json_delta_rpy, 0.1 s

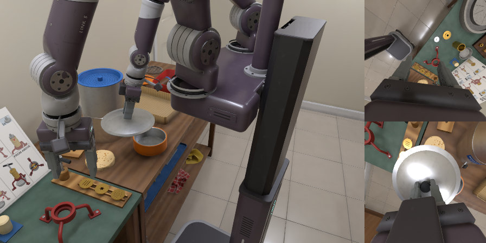R 363 116 1029, 17 17 -97, 71 -71 0, 27. L 166 506 1149, 0 0 -100, 80 60 1, 66. Base. Camera -257 784 1579, 42 -73 -54, -85 -52 3

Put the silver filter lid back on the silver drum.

{"right": {"position": {"x": 10.4, "y": -5.8, "z": 19.2}, "rotation": {"roll": 0.0, "pitch": 0.0, "yaw": -1.5}, "grip": 0.22}}
